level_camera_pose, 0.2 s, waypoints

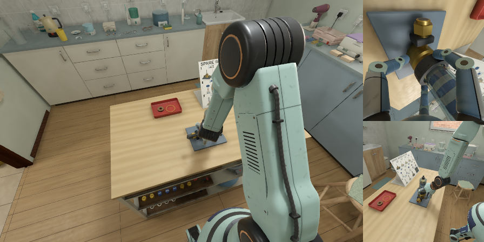R 136 670 477, 12 81 57, 21 -58 79, 73, tips 0 -42 147, 40 6 145, -44 28 148. Base. Camera 1553, 0 77 63, 100 0 0
R534668369512581557521442579073t500500500i500500500m500500500 B500500500

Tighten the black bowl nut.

R533668370519581556526441576059i463526494m545480484
